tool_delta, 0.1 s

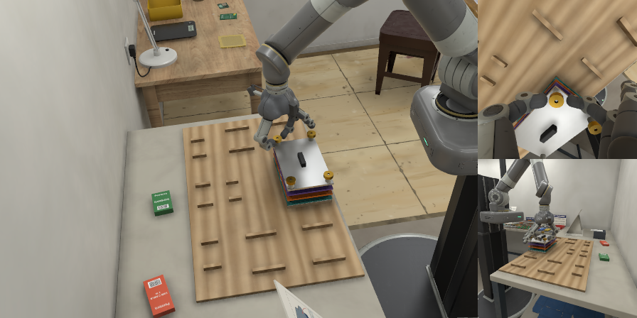R 53 867 1093, 0 100 0, 70 0 71, 31, tips 0 -29 157, 30 117 163, 0 26 160, -30 117 164. Base. Camera 966, -4 65 76, 100 7 0

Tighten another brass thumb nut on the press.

R500500500500500483500t500500500i500507494m500501500r500507494 B500500500
